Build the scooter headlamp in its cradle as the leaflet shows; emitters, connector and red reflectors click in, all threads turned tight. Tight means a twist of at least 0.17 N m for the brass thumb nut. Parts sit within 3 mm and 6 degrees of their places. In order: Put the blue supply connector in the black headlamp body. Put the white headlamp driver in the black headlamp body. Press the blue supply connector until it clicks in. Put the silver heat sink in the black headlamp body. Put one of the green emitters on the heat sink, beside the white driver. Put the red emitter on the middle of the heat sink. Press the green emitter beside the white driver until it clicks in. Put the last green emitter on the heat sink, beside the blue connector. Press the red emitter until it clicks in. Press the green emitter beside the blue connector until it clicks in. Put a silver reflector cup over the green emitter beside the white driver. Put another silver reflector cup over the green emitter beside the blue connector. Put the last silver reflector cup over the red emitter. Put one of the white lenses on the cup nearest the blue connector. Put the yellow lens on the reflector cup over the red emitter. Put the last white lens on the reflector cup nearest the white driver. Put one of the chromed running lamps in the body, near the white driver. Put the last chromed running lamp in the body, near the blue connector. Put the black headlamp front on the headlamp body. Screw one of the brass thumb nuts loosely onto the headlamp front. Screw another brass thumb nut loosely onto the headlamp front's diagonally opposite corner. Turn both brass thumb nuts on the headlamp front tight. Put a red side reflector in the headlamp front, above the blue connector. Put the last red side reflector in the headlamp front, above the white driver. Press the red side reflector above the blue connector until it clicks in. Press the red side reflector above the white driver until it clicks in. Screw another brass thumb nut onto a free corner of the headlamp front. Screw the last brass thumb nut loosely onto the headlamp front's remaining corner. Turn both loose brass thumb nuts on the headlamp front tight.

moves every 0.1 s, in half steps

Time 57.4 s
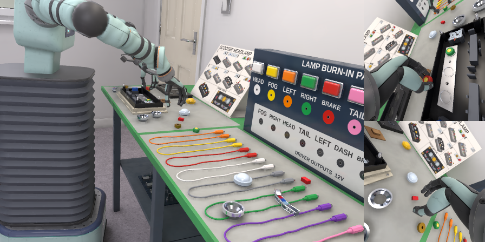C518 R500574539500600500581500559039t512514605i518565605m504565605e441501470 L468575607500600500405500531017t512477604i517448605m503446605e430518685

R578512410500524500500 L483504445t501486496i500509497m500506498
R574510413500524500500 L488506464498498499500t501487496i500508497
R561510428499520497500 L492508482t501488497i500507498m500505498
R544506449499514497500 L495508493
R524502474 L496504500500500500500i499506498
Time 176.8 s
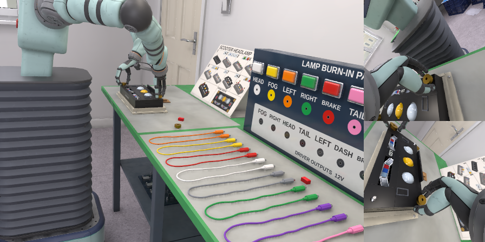C518 R483574570499600500519501598033t512516605i517563605m504562605e469496483 L437574619500600497558503582033t513483604i518438605m504438605e420475667

R498496499500450500500 L498496499498412499500
R500496500501448498500 L496498500498412499500
R497496501501442498500 L496498500500412500500
R496498500500430500500 L498498499500412500500
R496498500500418500500 L500498500499416497500
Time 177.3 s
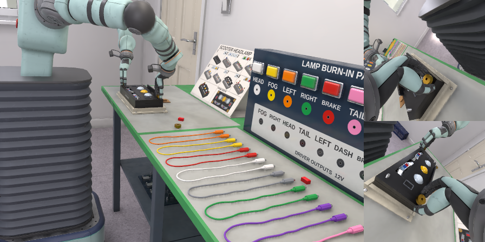C518 R483574570500600499463501593033t512516605i518562605m504562605e471498487 L437574619502600498477503597033t513483604i518438605m504438605e410473679

R496496500500406500500 L500498500499420497500
R497496501500398500500e524524573 L500496500501424498500
R497496501500394500500 L497498501501424498500
R497496501498392499500 L500498500501424498500
R498496499498392499500 L500498500501420498500
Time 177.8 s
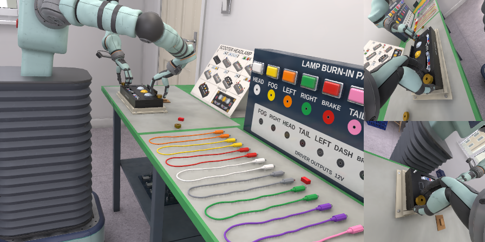C518 R483574570500600500405500531033t512516605i518562605m504562605e476504505 L437574619503600500422502562033t513483604i518438605m504438605e405480686

R498498499498392499500e511500591 L498498499501416498500e513558498
R500498500498392499500 L500496500501412498500
R501496498497390496500 L501496498501412498500e538558469
R499498497497390496500 L501498498501412498500
R499498497499396497500 L502498497501414498500e548546447
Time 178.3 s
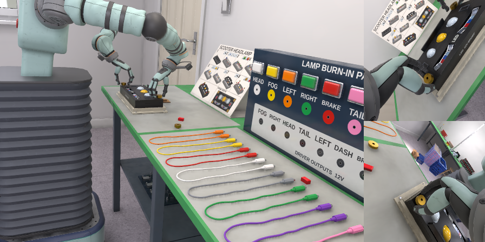C518 R484574570500600500432500427033t512516605i518562605m504562605e478504524 L437574619501600502403502476033t513483604i518438605m504438605e411496681

R500498500499416497500 L500498496503428499500
R500496500499438497500 L500496496504448497500e517546473
R498496499498466499500 L501496498501472498500e495548493
hold
hold
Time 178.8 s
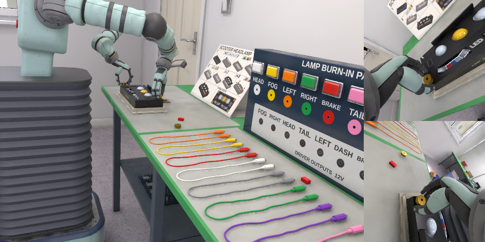C518 R484574570500600500464500407033t512516605i518562605m504562605e478505527 L437574619501600503416502446033t513483604i518438605m504438605e416505675

L498498499
hold
hold
hold
R499496497
hold
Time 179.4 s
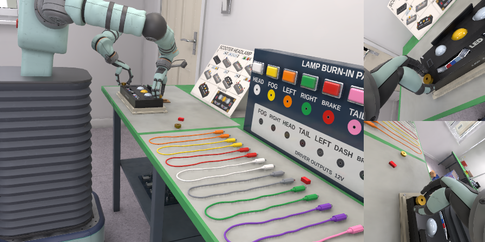C518 R484574570500600500464500407033t512516605i518562605m504562605e478505527 L437574619501600503415503447033t513483604i518438605m504438605e416505674

hold
R498498499
hold
Rt500506500i500495500m500495500 Lt500495500i500506500m500505500
Rt500511500i500490500m500490500 Lt500490500i500510500m500510500
Rt501505499i500498500m500499500 Lt500496500i499502500m500501500
Rt501500500i500499500m500500501 Lt500501500i499501500m500501500
